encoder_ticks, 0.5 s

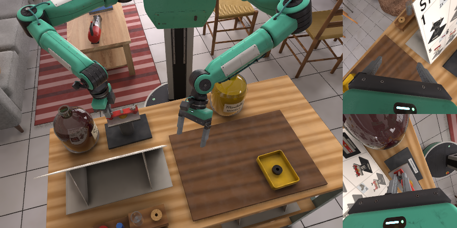R joints 90 56 -98 104 -93 82 143, 577 -314 171, 0 -1 -100, -100 9 0, 14. L joints 101 19 -115 89 -110 50 35, 723 13 199, 51 -18 -84, -66 -71 -25, 100. Torso joints 697. Base. Camera 1185 -40 975, -59 -2 -81, 2 100 -4
3069,2684,935,3228,993,2983,3678,14,3198,2259,743,3055,802,2614,2450,100,697,0,0,2048

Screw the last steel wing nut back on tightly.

3064,2685,942,3228,992,2984,3397,42,3198,2259,743,3055,802,2614,2450,100,697,0,0,2048
